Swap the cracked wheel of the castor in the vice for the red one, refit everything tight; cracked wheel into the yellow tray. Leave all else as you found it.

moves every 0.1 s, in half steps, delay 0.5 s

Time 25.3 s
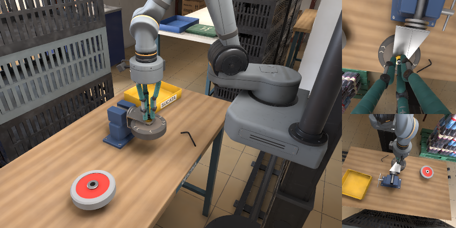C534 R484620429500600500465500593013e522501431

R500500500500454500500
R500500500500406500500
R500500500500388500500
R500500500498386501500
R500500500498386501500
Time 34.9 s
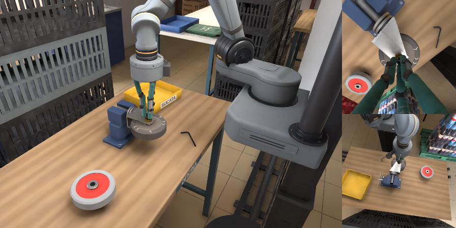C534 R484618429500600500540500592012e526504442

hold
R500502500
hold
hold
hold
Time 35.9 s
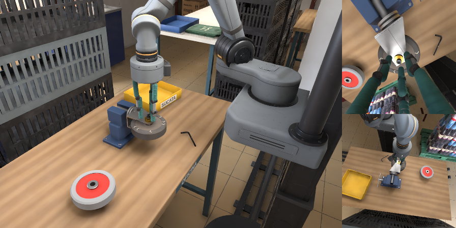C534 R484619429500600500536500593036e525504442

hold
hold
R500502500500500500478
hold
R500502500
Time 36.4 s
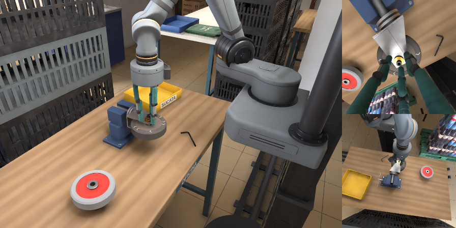C534 R484622429500600500536500593036e523505441

hold
hold
hold
hold
hold
hold
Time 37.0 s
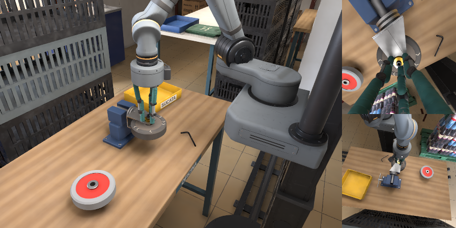C534 R484622429500600500536500593025e523505441

R500496500
R500492500
R500486500
R500484500
hold
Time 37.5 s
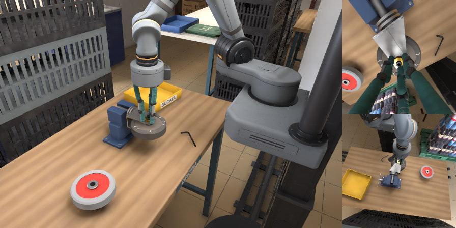C534 R484622429500600500536500593024e523505441

R500488500500500500500
hold
R502494499
R500496500
R500470500
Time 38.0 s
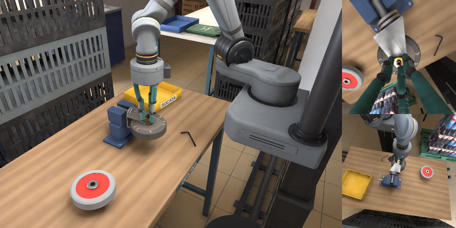C534 R484621429500600500536500593024e524505442

R502440499
R504424502500502500500
R506424508500510500500
R519444534499542498500
R534470563500574497500
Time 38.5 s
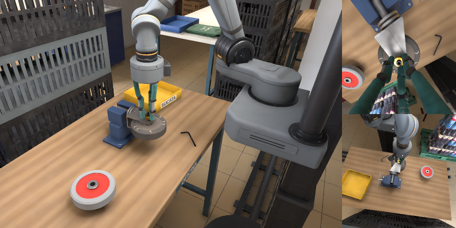C534 R484618429500600500536500593024e527503442

R546490581500592497500
R550498583502598499500
R548504581502600499500
R545510577502598499500
R539534569502596499500
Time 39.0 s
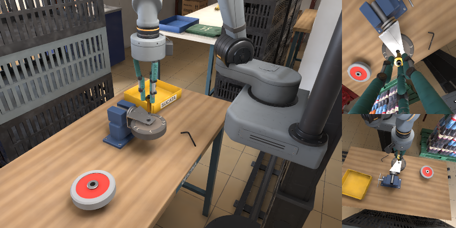C534 R487601434499600500555501584024e539499448

R531562557502590499500
R519588534502574499500
R507604512500558500500e425520518
R501610502501548502500e412534520
R500608500501544502500e412548518
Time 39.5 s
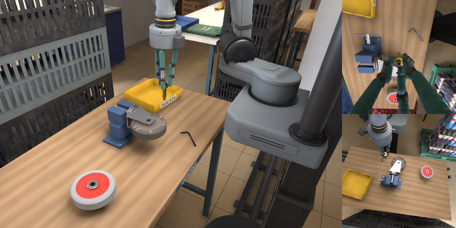C534 R499602455500600500600501507024e550498456

R500600500500540503500e424556513
R499586498500532503500e443560509
R499560496498520501500e467546506
R500534497498508501500e485530504
R499520498e491516502
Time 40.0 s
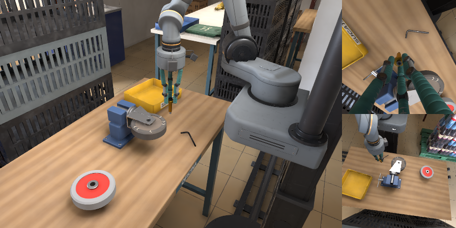C534 R503628462501600500586499448024e530505460

R499516498e496516501
R499512498
hold
hold
R500502500
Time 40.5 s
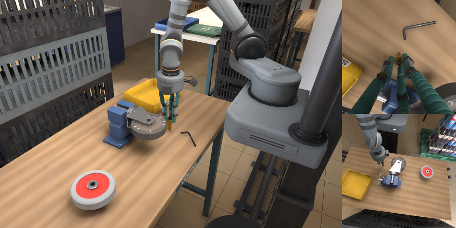C534 R503646462500600500573500431024e520516462

R500500500500500500510
hold
hold
hold
hold
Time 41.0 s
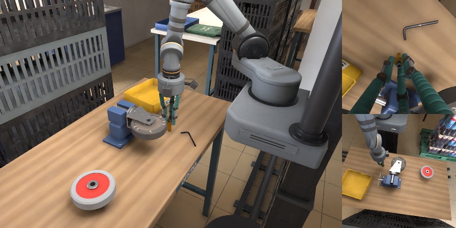C534 R503647461500600500573500431024e521517462

hold
R500474500500500500511
R500444500500500500523
R502424499
R502416499502500499529
R498416497
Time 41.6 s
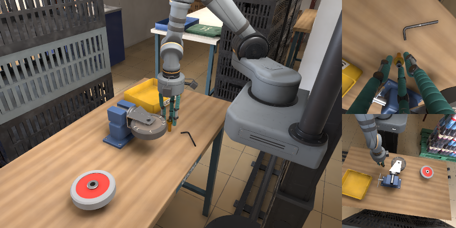C534 R503647461500600500573500431034e521517462

R494420492500500500525
R487432480
R480450465499500498519
R469472448
R460488435502498499521
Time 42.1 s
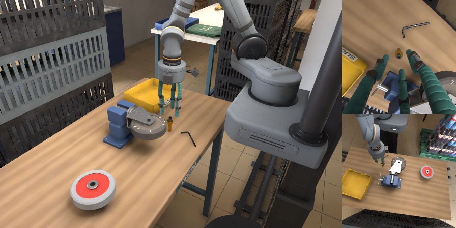C534 R503630461499600500573501431061e536505461

R458498426
R457502422500500500517
R457506422
R458508426498500501519
R466520443
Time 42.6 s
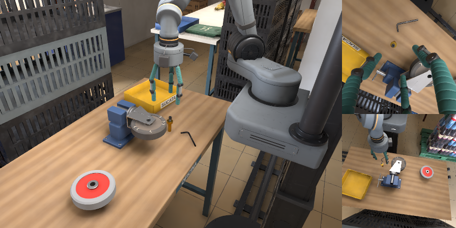C534 R498616452500600500573500431096e539501456

R478528462
R489520483
hold
R501500502
hold
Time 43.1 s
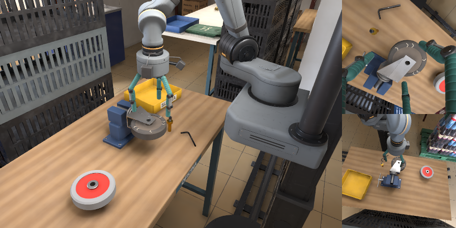C534 R486618432500600501573500432128e527505444

R500504500
R498524501
R500542503
R500544503
R500536500
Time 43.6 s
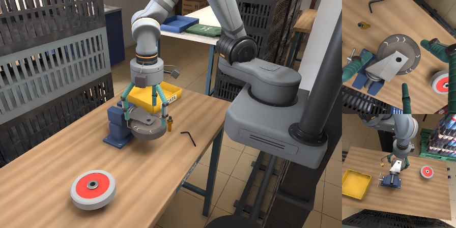C534 R484621429500600500573500432128e525506443

R500532500500500500500
R500528500
R500518500
hold
hold
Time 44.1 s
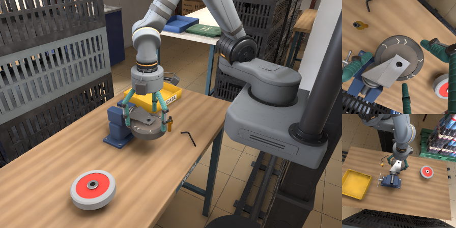C534 R484629429500600500573500432128e519510441

R500498500500500500482
hold
hold
hold
hold
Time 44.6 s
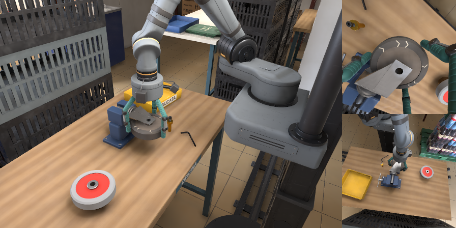C534 R484634429500600500573500432128e517512440

hold
hold
hold
hold
hold
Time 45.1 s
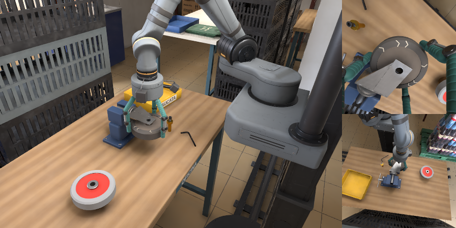C534 R484634429500600500573500432123e517512440

R508500497
R515498491
R526498482
R535498473
R541498468
R549498465
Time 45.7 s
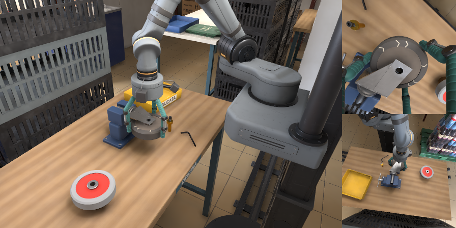C534 R484634429500600500573500432122e517512440

R561498458
R569496459
R568484493e551484511
R560472537e569482553
R549462579
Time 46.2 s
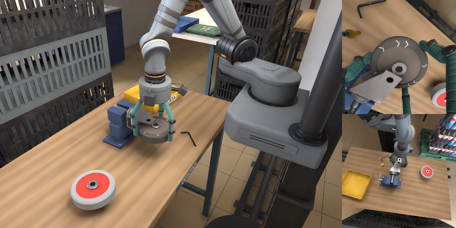C534 R493634423500600500573501431122e522509436

R536458601
R521460608
R511468608
R497476614e541502562
R484484616e525506554
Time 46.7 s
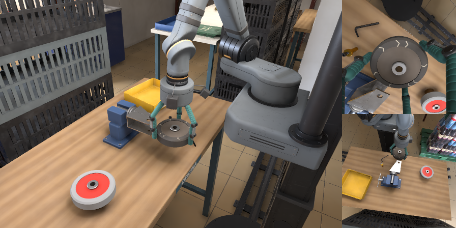C534 R510630422499600500573501432122e537504442

R473492615e500512548
R459500610
R452504608
R452504608
R454504610
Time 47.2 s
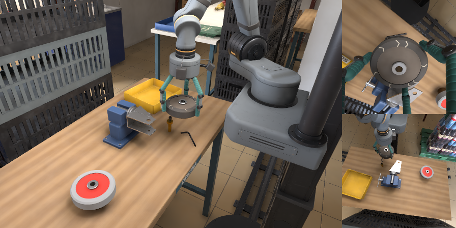C534 R513621451501600500573499432122e549502460

R452504608
R451504607
R450504608
R451506609
R452506608
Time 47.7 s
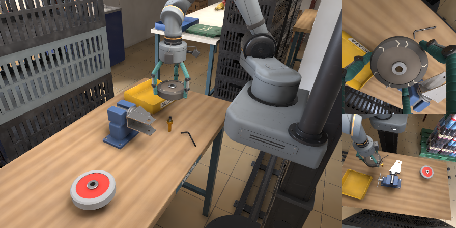C534 R502622481501600499573499432122e542507473

R453514603
R457524594
R465546575
R475566552
R487578528
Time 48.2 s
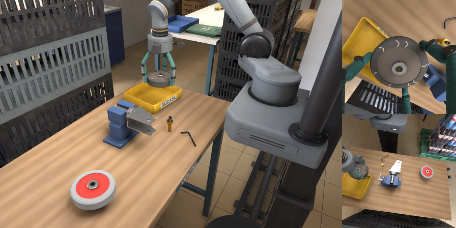C534 R490624509501600499573499432122e531518489

R494580512
R498578504
R500572500
R500554500
R500534500
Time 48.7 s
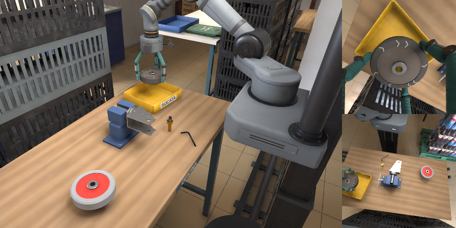C534 R481636529501600499573499432122e521534500

R500522500
R500520500
hold
R499502498
hold
